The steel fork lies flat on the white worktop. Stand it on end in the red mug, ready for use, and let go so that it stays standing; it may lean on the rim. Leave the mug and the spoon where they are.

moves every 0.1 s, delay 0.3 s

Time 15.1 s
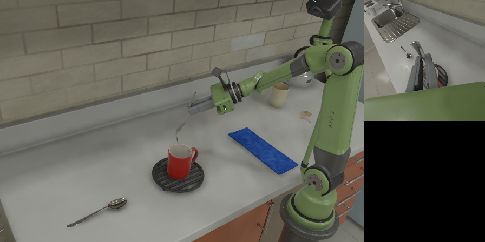C533 R516647487412547497496499600009

hold
hold
R499512500
R499525500
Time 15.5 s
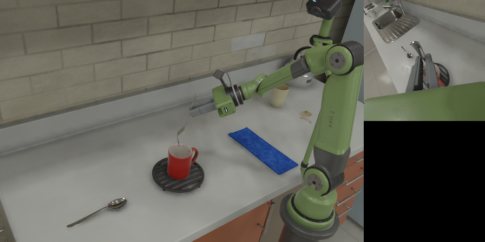C533 R517648487412547498497500600009

R502536499500500501500
R505539499
R507538500
R509533500500499500500
R510527500
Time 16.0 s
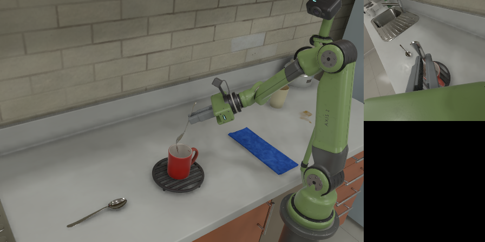C533 R517658486411546497497500600009

R509521500
R506514500
R505509500
R503505500
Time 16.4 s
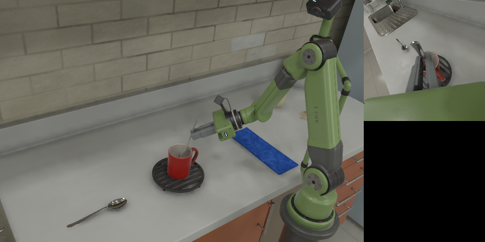C533 R520671487411545497497500600009

hold
hold
hold
R500500500500500500533
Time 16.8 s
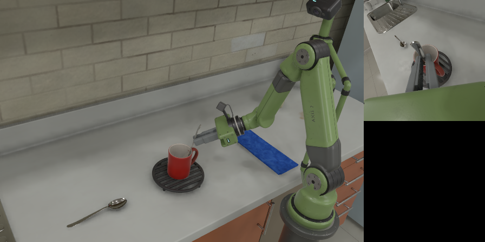C533 R522675486411545497497500600009

hold
hold
hold
hold
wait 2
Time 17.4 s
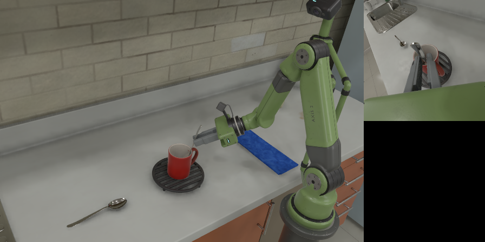C533 R522675486411546497497500600025

hold
R504495500500500500506
R511488500
R519476501500500500514
R524465502
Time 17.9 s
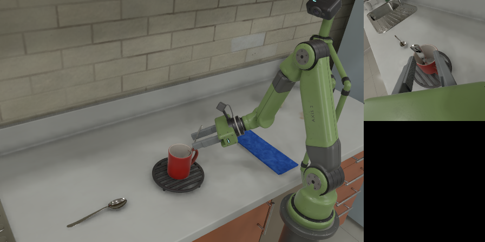C533 R522675486411546497497500600042

R524458501500500500509
R522456501
R517459501500500500509
R513466501
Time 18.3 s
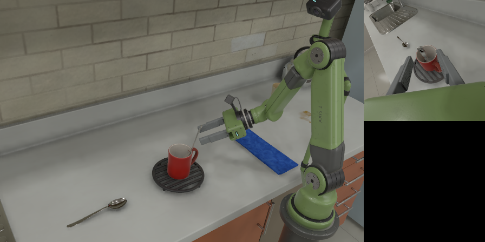C533 R530663487411546497497500600058

R508477500
R504490500
hold
hold
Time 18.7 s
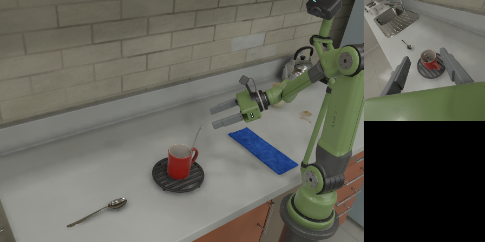C533 R537648487411546497497500600072

hold
hold
hold
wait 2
R500499500
